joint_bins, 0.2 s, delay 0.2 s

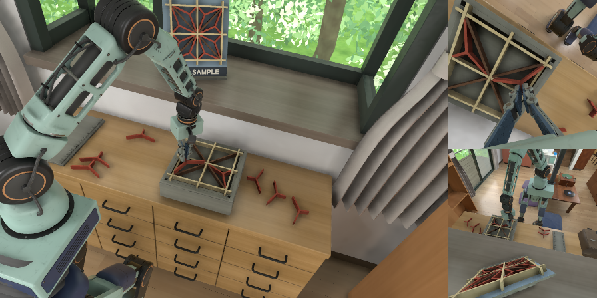R joints 35 43 12 106 -10 31 -64, 475 -198 127, 4 3 -100, -72 69 0, 5. Torso joints 285. Base. Camera -269 -451 934, 71 11 -69, 26 -96 12

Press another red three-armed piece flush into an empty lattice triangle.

118 129 121 125 124 131 136 0 128 128 128 128
